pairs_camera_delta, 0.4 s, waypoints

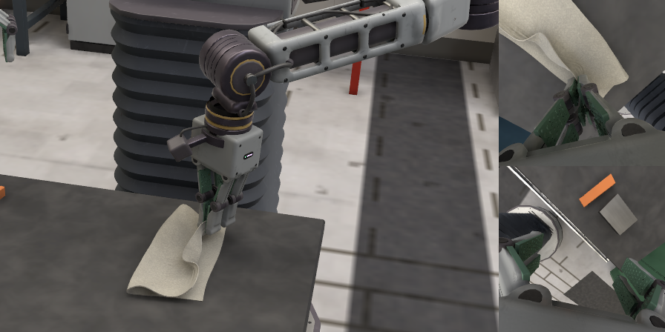R -423 -160 1235, -6 88 47, -95 10 -30, 112. L -45 71 1166, -12 86 50, -74 -41 53, 2. Camera 650, 6 -88 -47

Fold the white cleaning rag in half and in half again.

R: position x=+0 y=+0 z=+0 | L: position x=-13 y=-23 z=+7 rotation rx=+6.6 ry=-15.3 rz=+2.4 grip=-2
